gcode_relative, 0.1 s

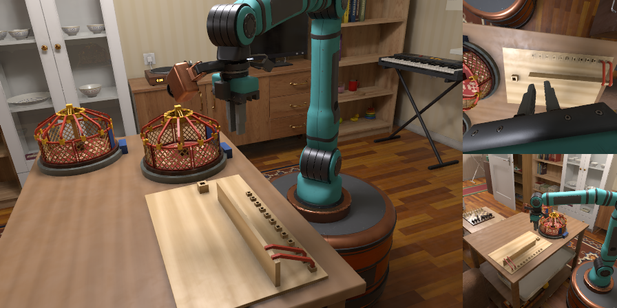R 643 -51 216, -1 -1 -100, 40 92 -1, 18. Base. Camera 1317 313 489, -80 -45 -40, -47 88 -6

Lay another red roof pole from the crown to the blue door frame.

G91 G1 X18.3 Y21.8 Z0.4 A-0.2 B0.1 C-1.6 S18.0
